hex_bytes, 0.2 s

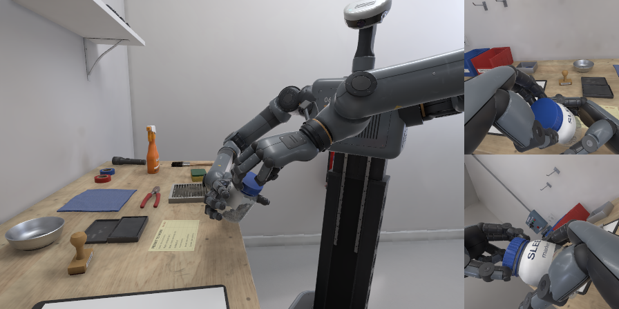R 27 200 471, 50 -3 -86, -85 -21 -49, 89, tips 16 -7 123, 28 97 126, 6 100 125, -17 100 121. L 41 153 465, -43 84 33, 80 18 57, 47, tips 17 -14 124, 26 -77 125, 6 -78 125, -14 -43 56. Camera 339, 0 21 98, 100 -2 0

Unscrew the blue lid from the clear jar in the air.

7D38177E57C16B77DB13D8008008008008008008008008008008008008037F582881E75F816AB8800800800800800800800800800800800800
